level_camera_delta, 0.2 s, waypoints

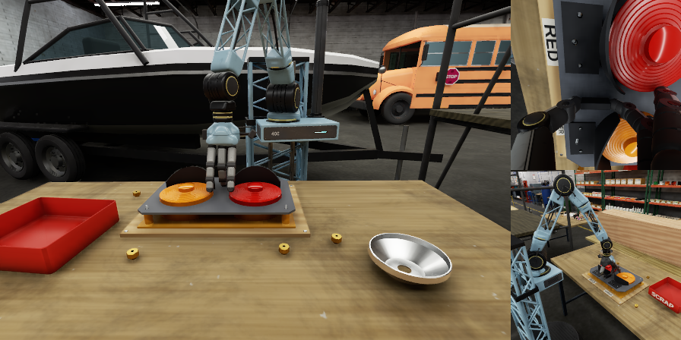R -101 275 775, -1 100 -6, -2 -6 -100, 45, tips 0 -36 175, 30 106 172, 0 33 178, -30 102 174. Base. Camera 341, 0 31 95, 100 1 0

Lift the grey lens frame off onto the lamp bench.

R500480500500500500485t500533488i500500500m500453478r500500500 B500500500
